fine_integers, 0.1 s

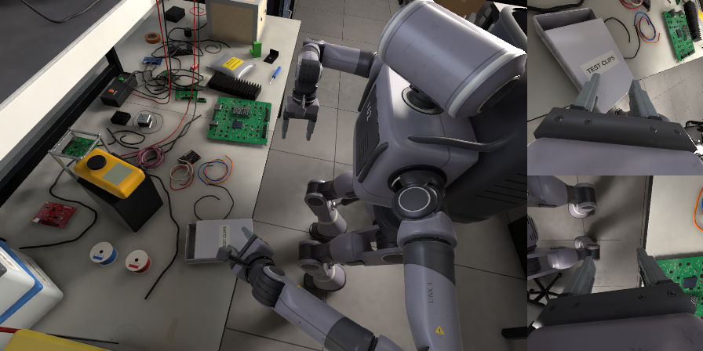R 327 -48 902, -3 19 -98, 99 17 0, 70. L 421 323 845, 45 -61 -65, -45 -79 42, 50. Camera 355 573 1536, 6 -56 -82, -98 -20 7
32664,-4764,90212,-19249,-22824,-1954,6969,42096,32276,84523,23958,-4128,8088,4992

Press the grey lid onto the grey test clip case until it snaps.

32670,-4773,90196,-19245,-22820,-1953,6969,43572,31748,84503,24961,-5756,8170,4992
